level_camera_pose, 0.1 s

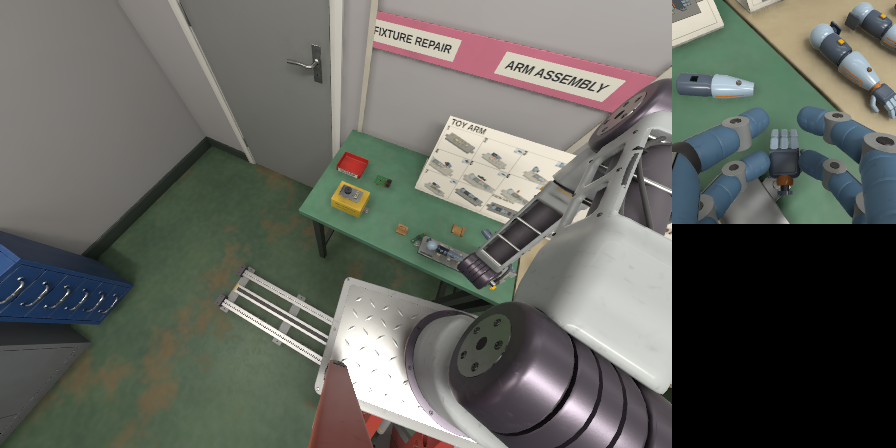R 552 745 212, 71 66 25, 41 -10 -91, 19, tips 18 -18 146, 18 17 147, -18 19 147, -18 -19 147. Base. Camera 1573, 0 90 44, 100 0 0
R638686303571566525541490409019t500500500i500500500m500500500r500500500 B500500500

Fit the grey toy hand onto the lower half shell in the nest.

R634686304574567504512493401019m500496499r500505499
